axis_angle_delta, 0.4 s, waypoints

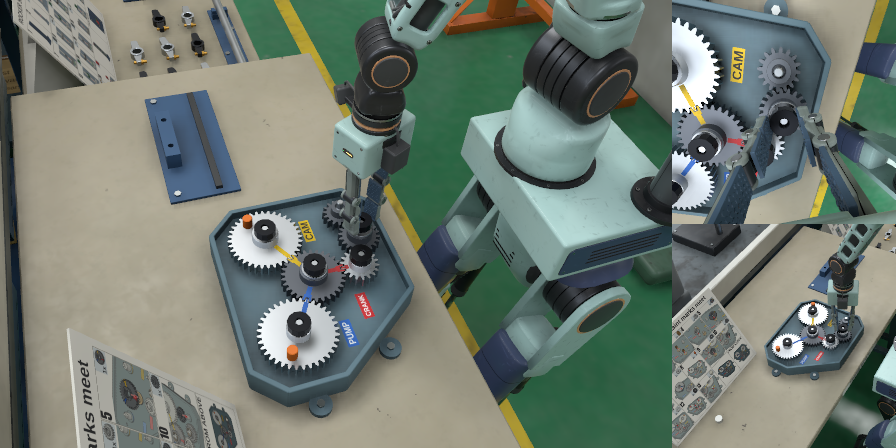R 299 -32 101, 0 0 -100, -91 -41 1, 32. Base. Camera 605 551 828, -27 -60 -75, -94 34 7

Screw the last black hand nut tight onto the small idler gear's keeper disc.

position: 0.0 0.0 0.0; rotation: 0.27 -0.87 0.41 0.2; gripper: 4.6
